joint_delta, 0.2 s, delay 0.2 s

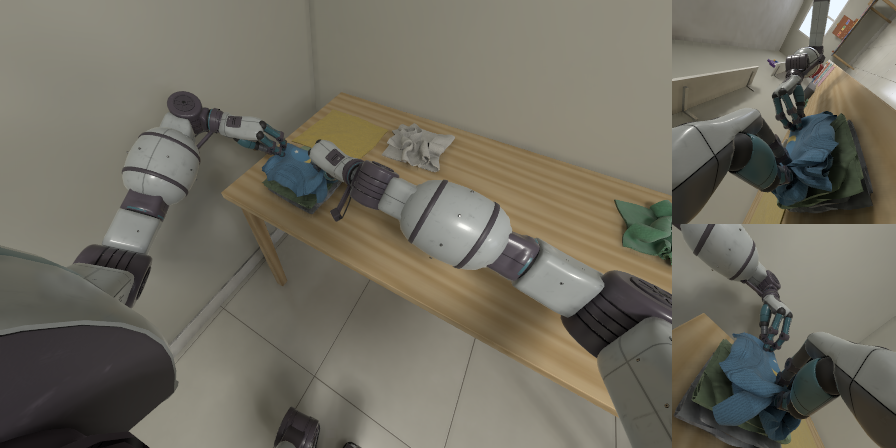R joints 85 16 -83 100 9 -32 33, 689 309 889, 51 37 -78, 22 82 53, 1, tips 20 43 154, 34 63 155, 7 66 156. L joints 41 41 13 83 106 -85 -92, 692 469 889, 45 -43 -78, -10 85 -52, 0, tips 20 -46 154, 29 -66 156, 6 -65 156. Torso joints 444. Base. Head 26 54. Camera 199 32 1390, 52 25 -81, 44 -90 0

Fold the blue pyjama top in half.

R485501511535440471486499t504531487i495481491m500488494 L474490538532520503468500t505468487i500524490m501511494 B500500500
